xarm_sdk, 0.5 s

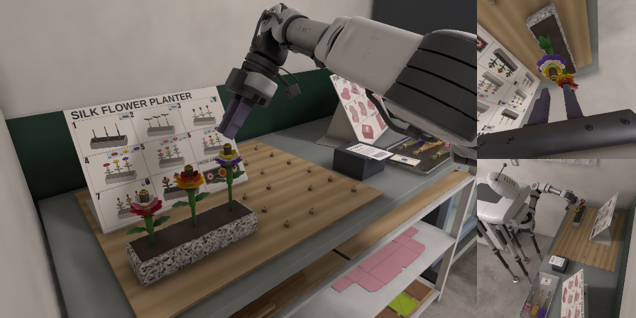R 568 352 250, 10 55 -83, -98 19 1, 24. Base. Camera 73 671 443, 75 -52 -40, -58 -81 -4
arm.set_servo_cartesian([568.2, 352.0, 250.0, 179.6, 33.7, -101.3])
arm.set_gripper_position(184)
base.move(0.0, 0.0, 0.0)

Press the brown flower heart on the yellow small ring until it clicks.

arm.set_servo_cartesian([569.3, 355.2, 244.4, 179.8, 14.3, -101.1])
arm.set_gripper_position(137)
base.move(0.0, 0.1, 0.0)
